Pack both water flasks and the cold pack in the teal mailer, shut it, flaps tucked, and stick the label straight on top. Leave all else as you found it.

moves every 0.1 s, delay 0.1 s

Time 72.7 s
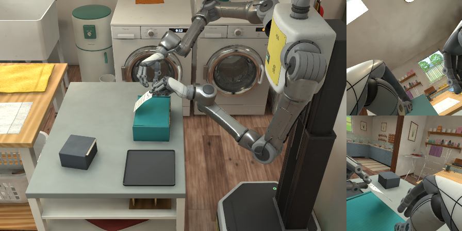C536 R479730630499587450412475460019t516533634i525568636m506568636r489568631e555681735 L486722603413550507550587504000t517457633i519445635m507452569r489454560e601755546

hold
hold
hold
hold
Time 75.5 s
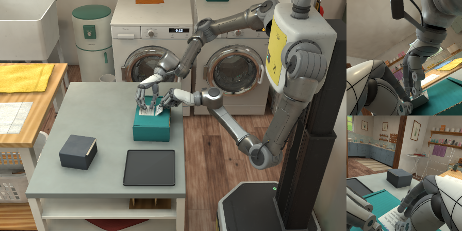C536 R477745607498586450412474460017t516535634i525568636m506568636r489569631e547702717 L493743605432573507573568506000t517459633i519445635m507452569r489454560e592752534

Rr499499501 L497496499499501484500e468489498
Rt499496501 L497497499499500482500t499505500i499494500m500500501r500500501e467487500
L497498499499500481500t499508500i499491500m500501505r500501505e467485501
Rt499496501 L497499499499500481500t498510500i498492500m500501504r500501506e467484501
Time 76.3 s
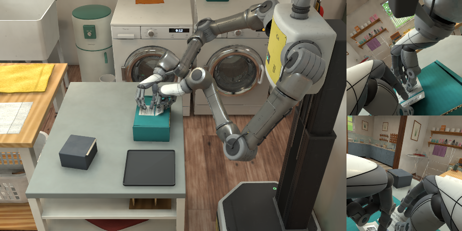C536 R477745606498587450412474459018t516534634i525568636m506568636r489568631e547702717 L493744605477597507597523504008t516468634i517433636m507454575r490456569e567740533

Rt499495501 L509498499499500492500t498511500i499489500m500500502r500500501e493496504
Rr499500500 L509499500500500496500t500503500i500492500m500499502r500500501
R501509499 L508500500t500497501i500495500
Rt499494501 L507503499m500499502
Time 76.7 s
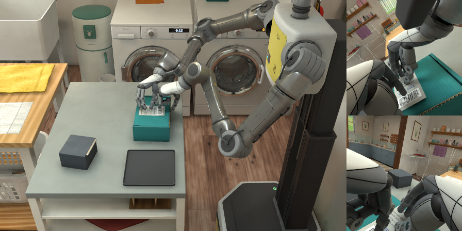C536 R477745607498586450413474459017t516535634i525568636m506568636r489568631e547702717 L497743605487599506599513503027t513482634i516422636m507454578r489456571e566739534

L506506499t500497500m500499502
Rt499493501 L505510499
L504512499
L502508499
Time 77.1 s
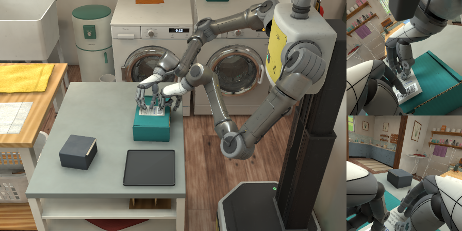C536 R477745606498586450413474459017t516535634i525568636m506568636r489568631e547702717 L500747605487599506599513503025t514478634i516420636m507453580r489456571e569741534

hold
Rt499493502 Li500501500
L500503499
R501506500t498490502i500502500m500501500r499502501 L500500499500500500500
R502491505t498486501i500505500m500505500r498506501 L502486495500500504500i500502500
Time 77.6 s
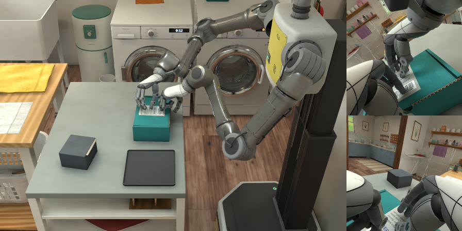C536 R477745607498587450413474459017t516535634i525568636m506568636r489568631e547701717 L500747605486599506599514503025t514478634i516420636m507453580r489456571e569741533

R503475512501502500500t497481500i500508500m500508500r498511500 L502470490501501508500
R506466520501504502500t498485499i500510500m500510500r500511500e505479519 L500466480503503510500i500501500e497494477
R510470527502507504500t500497499r501507499e512485522 L496472468504504509500i500499500e501493464
R512478533503509505500t501503500r502502500 L491480459504504507500i500499500e507493456
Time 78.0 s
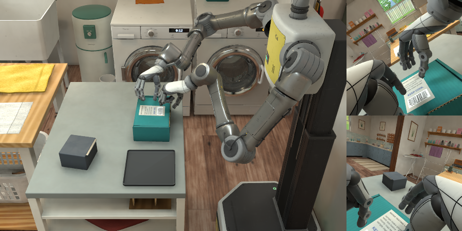C536 R478734615493587452411473464046t513516634i525578636m506578636r487580632e550695725 L499735597474596510597526501025t514478634i516421636m507453580r489456571e569740524

R512483537504511506500t501505500 L488484455505504506500e512491453
R512486540504512507500 L486485455505505506500
R512487540504512507500 L487485455505505506500
R513487541504512507500t500501500 L487484454505505506500
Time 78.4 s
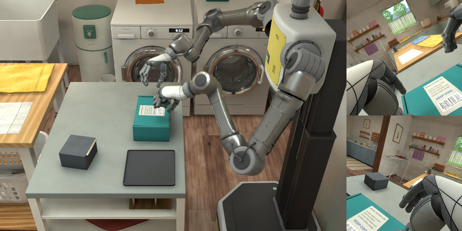C536 R482727633476588459409465478042t514521634i525579636m506579636r489580632e563695735 L493728578467592519594534496025t514478634i516420636m507453580r489456571e575735504

R513486541504512507500 L487484454505505506500
R513486540505512507500 L487485454505505506500e521482457
R511488537505511506500 L488486458505504506500e520481462
R507493523503507504500 L493491473504502504500
